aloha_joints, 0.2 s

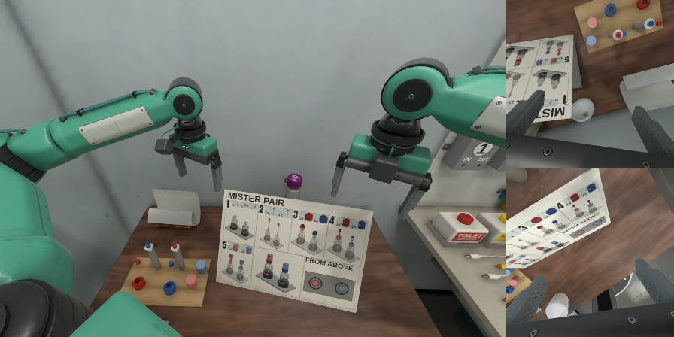R joints 108 19 -86 101 109 -97 83, 501 4 402, 0 0 -100, 0 -100 0, 110. L joints 96 76 -78 122 101 -105 48, 442 387 345, 0 0 -100, 0 100 0, 110. Torso joints 632. Base. Head 30 35. Camera 132 49 690, 71 40 -58, 50 -87 0
[1.680, 1.328, -1.353, 2.137, 1.766, -1.830, 0.834, 1.00, 1.884, 0.333, -1.493, 1.757, 1.896, -1.690, 1.456, 1.00, 0.632, 0.000, 0.000, 0.000, 0.519, 0.615]

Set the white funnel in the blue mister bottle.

[1.683, 1.321, -1.351, 2.142, 1.768, -1.834, 0.846, 1.00, 1.884, 0.344, -1.491, 1.766, 1.897, -1.688, 1.455, 1.00, 0.632, 0.007, 0.032, -0.002, 0.519, 0.615]
